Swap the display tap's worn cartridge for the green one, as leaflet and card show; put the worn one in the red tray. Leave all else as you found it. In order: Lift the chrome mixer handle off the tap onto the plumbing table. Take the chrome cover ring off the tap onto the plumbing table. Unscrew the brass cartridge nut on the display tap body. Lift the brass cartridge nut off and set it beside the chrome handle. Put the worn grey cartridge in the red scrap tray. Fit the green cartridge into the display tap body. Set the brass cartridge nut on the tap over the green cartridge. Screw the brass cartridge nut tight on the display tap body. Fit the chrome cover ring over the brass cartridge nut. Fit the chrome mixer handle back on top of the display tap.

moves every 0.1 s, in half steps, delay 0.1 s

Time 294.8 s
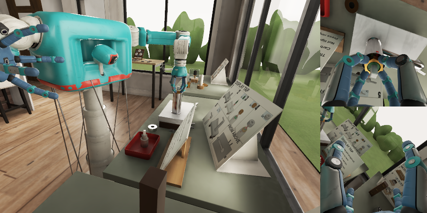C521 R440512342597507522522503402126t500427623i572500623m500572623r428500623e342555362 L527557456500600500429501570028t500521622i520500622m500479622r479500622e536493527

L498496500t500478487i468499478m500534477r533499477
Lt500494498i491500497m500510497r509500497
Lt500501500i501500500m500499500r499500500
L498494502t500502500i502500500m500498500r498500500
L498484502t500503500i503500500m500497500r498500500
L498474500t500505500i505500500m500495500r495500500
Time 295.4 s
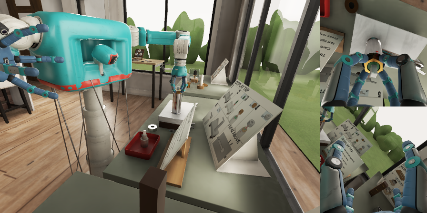C521 R440512342597507522522503402126t500427623i572500623m500572623r428500623e342555362 L527556456500600500429500570034t500524622i523500623m500476623r476500623e536493527

L498462500t500515501i516500500m500485499r485500500
L498454498498498498500t500513501m500486500
L484446490488494490500
L465448481478488479500t500504500i505500500
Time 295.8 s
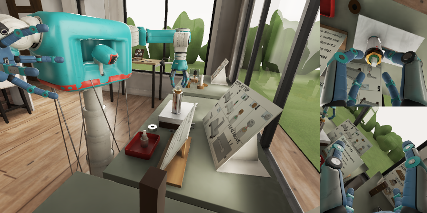C521 R440512343597507522522503402126t500427623i572500623m500572623r428500623e342555362 L526548456502600498428503569059t500537623i536500623m500464623r465500623e535489528

L440486467468482475500
L424534456462478478500r499500500
L426568455462476488500
L437586462467474497500
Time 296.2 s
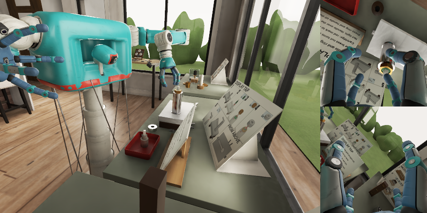C521 R440512343597507522522503402126t500427623i572500623m500572623r428500623e342555362 L513549447520595476422531554064t500539623i539500623m500461623r461500623e536491525

L449598470481472509500
L457602474495472517500
L464604475512474522500
L466604477525474528500
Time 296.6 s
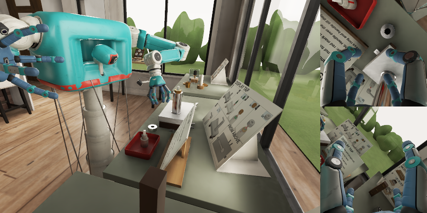C521 R440512343597507522522503402126t500427623i572500623m500572623r428500623e342555362 L502571440518594471410528533064t500539623i539500623m500461623r461500623e534511516

L468598477533478527500
L471590480534482523500
L482564487525488516500
L491538495513494508500
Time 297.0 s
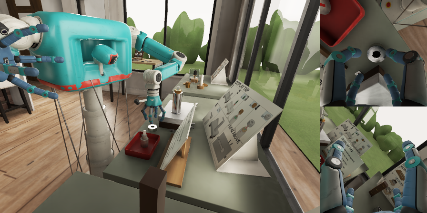C521 R440512342597507522522503402126t500427623i572500623m500572623r428500623e342555362 L495592436502600496402503522064t500539623i539500623m500461623r461500623e529525502

L498516500
L500502500502500500500
L500498500
hold
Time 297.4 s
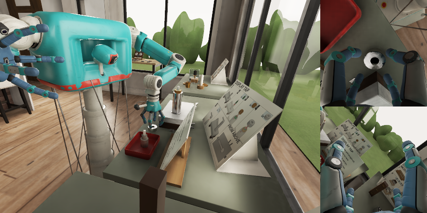C521 R440512343597507522522503402126t500427623i572500623m500572623r428500623e342555362 L495596436500600500402500520064t500539623i539500623m500461623r461500623e527528499

L500500502
L501512504498500500500
L501528506t500496500i496500500m500504500r504500500
L499532506t500495500i495500500m500505500r505500500
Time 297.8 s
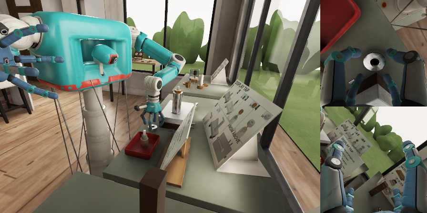C521 R440512343597507522522503402126t500427623i572500623m500572623r428500623e342555362 L495599436500600500402500520064t500539623i539500623m500461623r461500623e526529499

L499526504m500505500
L500514502t500495500i495500500m500505500r505500500
Lt500495500i496500500m500505500r505500500
L498498500t500495500i496500500m500505500r505500500
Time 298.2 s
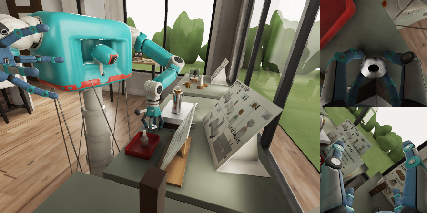C521 R440512343597507522522503402126t500427623i572500623m500572623r428500623e342555362 L495604437500600500402500520053t500533623i533500623m500467623r467500623e525531500

Lt500495500i496500500m500505500r505500500
Lt500495500i496500500m500505500r505500500
Lt500500501i496500500m500501500r505500500
Lt500493497i491500497m500511496r509500497
Lt500478490i471500486m500531484r529500485
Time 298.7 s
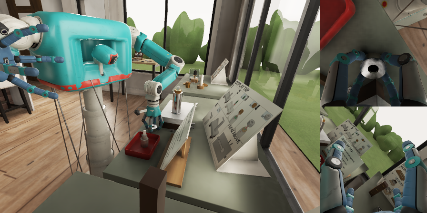C521 R440512343597507522522503402126t500427623i572500623m500572623r428500623e342555362 L495604437500600500402500520045t500529624i530500623m500470624r471500623e525532500

Lt500466479i457500470m500545468r543500469
Lt500464476i454500464m500547462r545500463
L500496500i455500465m500546463r544500464
L500488500t500466477r544500465
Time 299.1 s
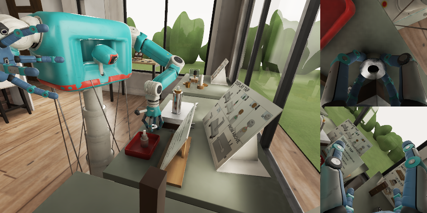C521 R440512343597507522522503402126t500427623i572500623m500572623r428500623e342555362 L495604437500600500402500520040t500526622i528500622m500473622r474500622e525532500

L500476502498500498500
L507448507485496492500
L516418514469488487500
L524396520461482482500
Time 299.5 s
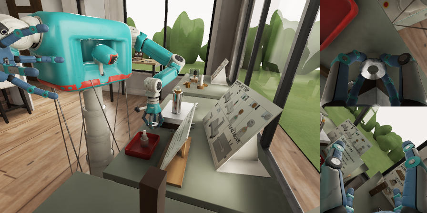C521 R440512342597507522522503402126t500427623i572500623m500572623r428500623e342555362 L496598437503600495402504519040t500526622i528500622m500473622r474500622e527529503

L530386523458478480500
L534384525467474485500
L536384525479472493500
L543388526496472503500
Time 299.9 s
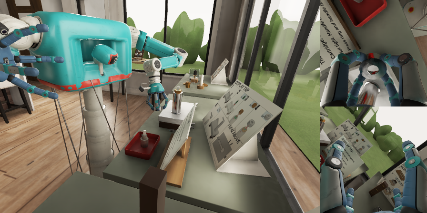C521 R440512343597507522522503402126t500427623i572500623m500572623r428500623e342555362 L503574441519593469402519499040t500526622i528500622m500473622r474500622e532519519

L551392528512472512500
L567404536526474522500
L576422544535476529500
L572458543533482529500
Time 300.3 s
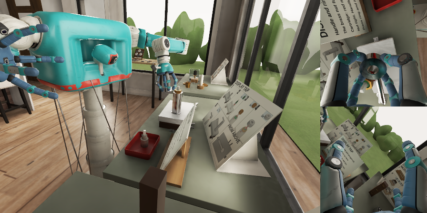C521 R440512342597507522522503402126t500427623i572500623m500572623r428500623e342555362 L515551448517596479403513480040t500526622i528500622m500473622r474500622e535502526

L558494535527488526500
L534518521517492516500
L509524509
L498520502
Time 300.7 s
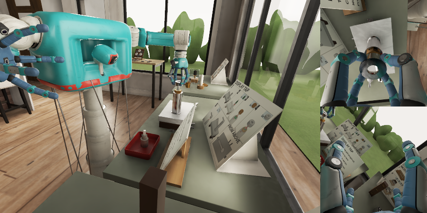C521 R440512343597507522522503402126t500427623i572500623m500572623r428500623e342555362 L527548456500600500404500471040t500526622i528500622m500473622r474500622e535498528

L498514500
L498508500
L498504500
hold
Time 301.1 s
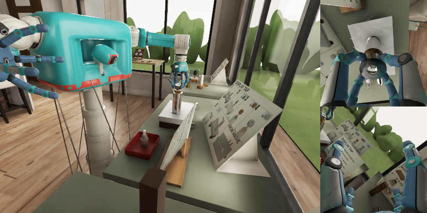C521 R440512343597507522522503402126t500427623i572500623m500572623r428500623e342555362 L527551456500600500404500471040t500526622i528500622m500473622r474500622e535499528

hold
hold
L500500500
L500502498
L498504498
